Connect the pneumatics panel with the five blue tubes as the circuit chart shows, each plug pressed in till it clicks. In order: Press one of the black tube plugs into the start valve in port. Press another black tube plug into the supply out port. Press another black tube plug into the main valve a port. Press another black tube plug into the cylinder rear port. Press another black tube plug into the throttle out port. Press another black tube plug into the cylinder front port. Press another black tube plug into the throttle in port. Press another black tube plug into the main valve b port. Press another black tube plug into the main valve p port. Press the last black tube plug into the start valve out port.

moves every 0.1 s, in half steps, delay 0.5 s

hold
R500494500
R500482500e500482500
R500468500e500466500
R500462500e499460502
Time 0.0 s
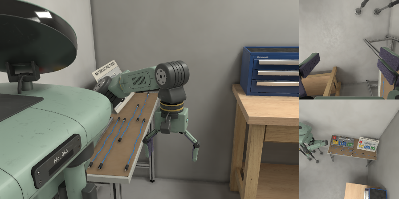C519 R513605422500600500405500530120e461576488

R500470500e499468502
R500486500
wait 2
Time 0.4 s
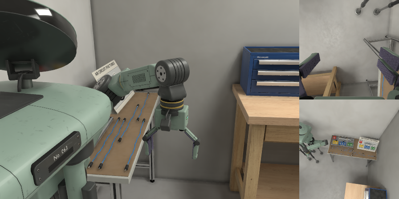C519 R513602422500600500405500530120e461575488

hold
R500500500
hold
B501498501
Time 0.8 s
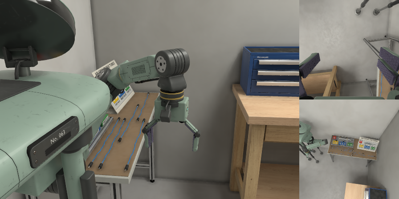C519 R513597422500600500405500530120e461568488

B502495502
B504492504
B506488506
B508485508
B510481510
B512478512
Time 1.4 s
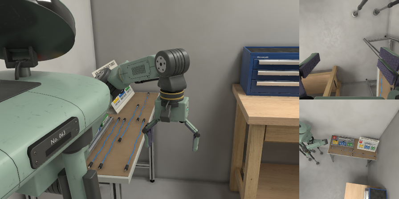C519 R513597422500600500405500530120e461568488

B513475513
B515472515
B516469516
B517466517
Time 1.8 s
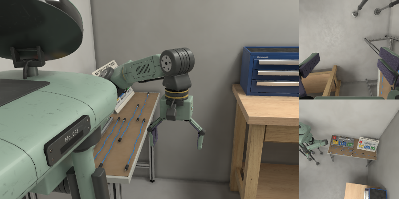C519 R518597424500600500404500528120e464568489

B518464518
B520463520
B521461521
B522459521
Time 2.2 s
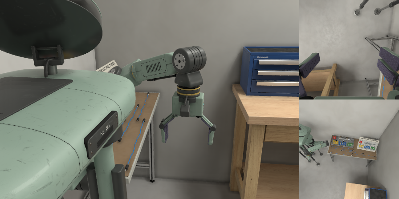C519 R527597430500600500403500524120e470568494

B522457522
B523457523
B523457523
B523456523
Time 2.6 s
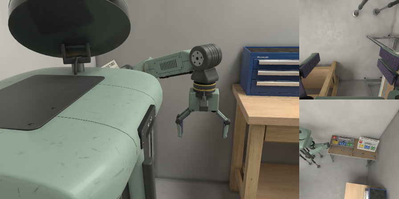C519 R540597440500600500402500519120e480568499

B523456523
B523456523
B523457522
B523457522
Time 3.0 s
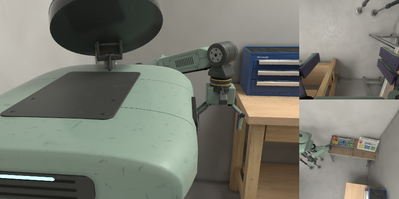C519 R555597452500600500401500512120e491568507

B522459522
B521460522
B520461521
B519463518
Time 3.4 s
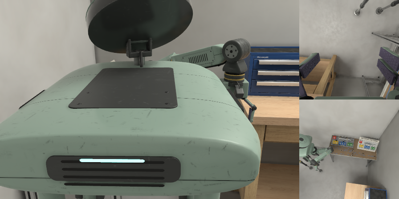C519 R569597465500600500400500505120e501568516

B519465518
B517468517
B515471515
B514472514
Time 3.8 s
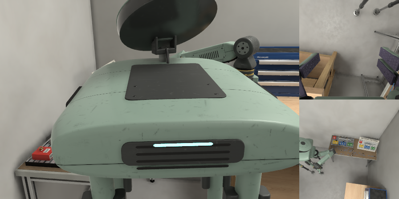C519 R582597479500600500400500498120e511568526

B512476512
B511479511
B509483509
B507486508
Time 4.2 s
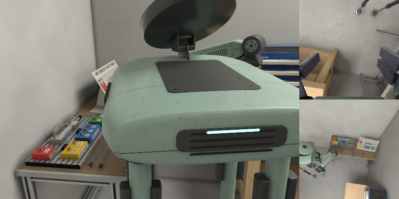C519 R592597492500600500400500493120e518568534

B505490506
B504493504
hold
B502497501
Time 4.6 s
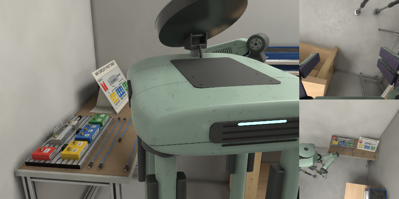C519 R598597500500600500401500489120e524568540

B505494503
B511489507
B517483511
B522477514
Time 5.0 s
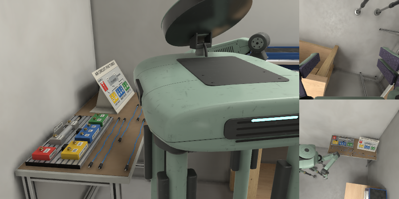C519 R601597504500600500401500487120e526568543

B526473517
B531469520
B534466522
B536464524
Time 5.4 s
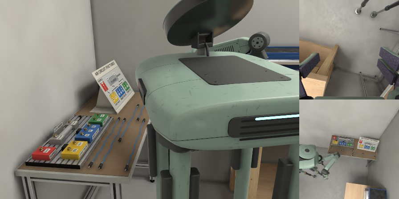C519 R602597507500600500401500486120e526568545

B539461525
B541459526
B541460526
B540460527
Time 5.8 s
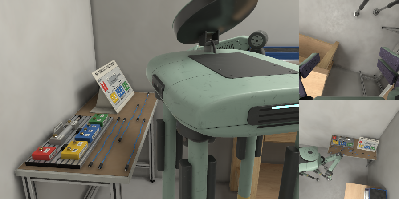C519 R607597523500600500402500481120e529568557

B540460526
B540460526
B538462524
B535465523
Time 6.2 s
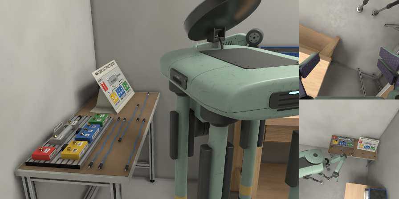C519 R612597547500600500403500474120e532568575

B531469520
B527473518
B522478514
B518481512
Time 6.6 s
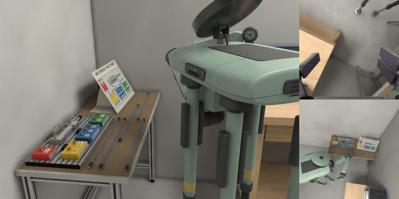C519 R616597572500600500406500466120e534568593

B513486509
B507492505
hold
hold
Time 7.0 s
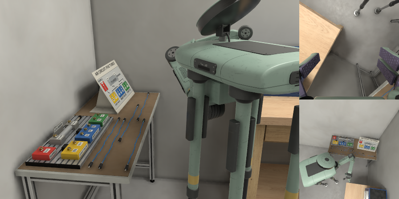C519 R617597592500600500408500461120e534568608

hold
hold
hold
hold
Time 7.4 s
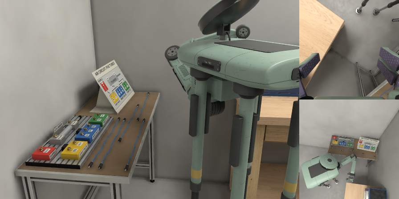C519 R617597601500600500409500458120e534568614

hold
R496498500497502501500
R486494501491504500500e483500493
R472490500483508497500e465500485
R462482499475512495500e455502479
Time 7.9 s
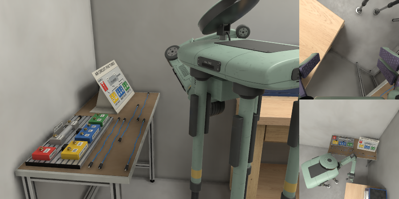C519 R617597601500600500409500458120e534568614

R452474496468518491500e444506473
R444464493465522485500e434504463
R439454493463522477500e427506454
R436442491461524467500e423506445
R432430489463524456500e421508437
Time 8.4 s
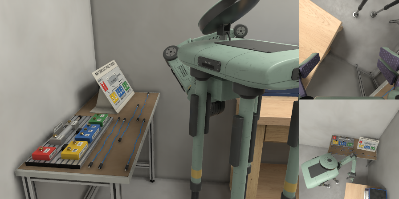C519 R614596601501600493408498461120e530568613

R432422489468524447500e425506430
R431414488474522440500e431506424
R431412488483518437500e439506422
R432414489490514437500e448506425
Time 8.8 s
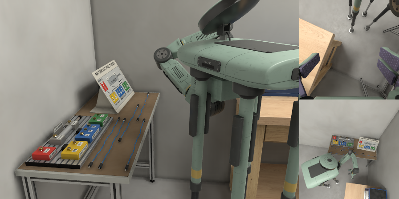C519 R602588599510594468403502476120e516569605

R437418490495510440500e457506430
R441426490501508445500e466504435
R449436489503506454500e474504444
R459452491505504464500e481504457
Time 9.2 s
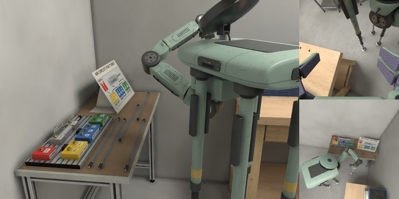C519 R587571597536575445407536489120e499571589

R473470494502502476500e488502473
R486484497500502488500
hold
R500500500500500500500
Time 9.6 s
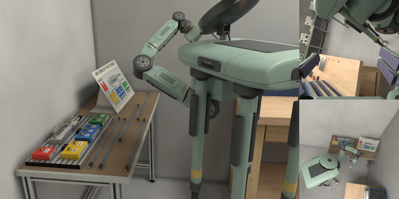C519 R573553594560552439432573495120e490572573

hold
hold
hold
R504498498
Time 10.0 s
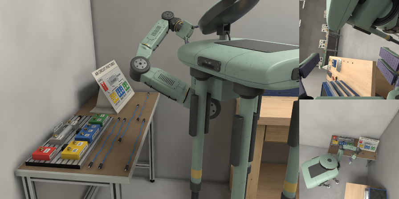C519 R567546593569541440448585498120e487573566

R506494494499504502500
R509490489496506502500e506500515
R511486485494508503500e507502520
R512482479494510503500e510502527
R514478476493512505500e514502533
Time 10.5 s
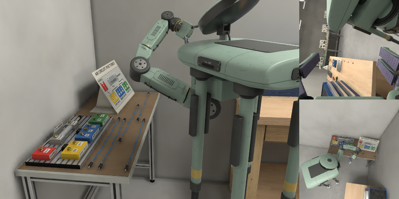C519 R567546593569541440448585498120e487573566

R514474471492514507500e517502539
R514470464491518508500e520502546
R510468458491520508500e523502548
R507468456490522510500e526504552
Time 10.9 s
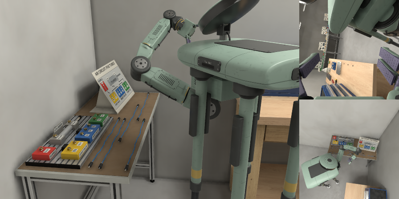C519 R568544590565540436447585498120e488573569

R503464451488524514500e533504555
R496464447488528516500e540502559
R488464445490530517500e547504563
R479464447492532518500e551504564
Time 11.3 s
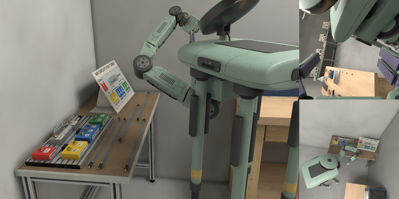C519 R571538584556539427442581499120e492573577

R469464450494534522500e559504566
R459468454496536523500e565504564
R449472460498538524500e570506563
R439474470501540526500e578506561
